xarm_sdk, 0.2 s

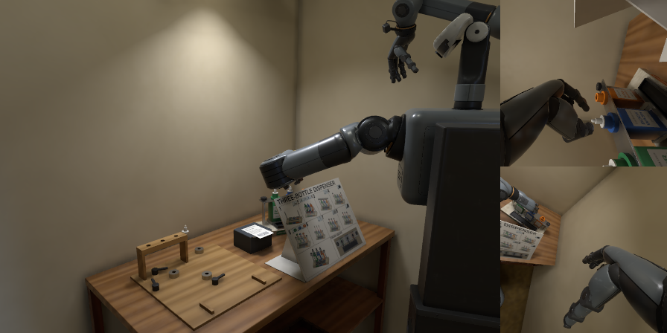R 386 117 691, -7 -39 -92, 89 39 -23, 96, tips 17 -13 122, 29 106 123, 6 107 125, -18 107 121. L 551 535 221, 64 29 -71, -62 75 -25, 12, tips 17 -26 123, 25 -65 125, 6 -44 73, -13 -41 65. Base. Camera -967 267 653, 93 29 -23, 29 -96 -1
right.set_servo_cartesian([386.5, 116.6, 690.7, -165.8, 18.9, 118.3])
right.set_gripper_position(850)
right.move_thumb(16.8, -12.8, 121.9)
right.move_index(29.1, 106.0, 123.5)
right.move_middle(5.6, 107.0, 124.6)
right.move_ring(-18.0, 106.8, 121.1)
left.set_servo_cartesian([551.0, 535.1, 220.8, -160.2, 41.4, -127.0])
left.set_gripper_position(104)
left.move_thumb(17.1, -26.3, 123.2)
left.move_index(25.2, -65.2, 124.6)
left.move_middle(5.6, -43.9, 73.2)
left.move_ring(-13.2, -40.7, 65.1)
base.move(0.0, 0.0, 0.0)

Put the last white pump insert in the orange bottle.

right.set_servo_cartesian([387.0, 116.8, 690.5, -165.9, 18.9, 118.3])
right.move_thumb(16.8, -12.7, 121.9)
right.move_index(29.1, 105.9, 123.5)
left.set_servo_cartesian([548.4, 532.9, 226.6, -160.1, 41.3, -127.0])
left.set_gripper_position(97)
left.move_thumb(17.0, -27.1, 123.2)
left.move_index(25.5, -65.3, 124.6)
left.move_middle(5.6, -44.2, 73.6)
left.move_ring(-13.3, -40.5, 66.6)
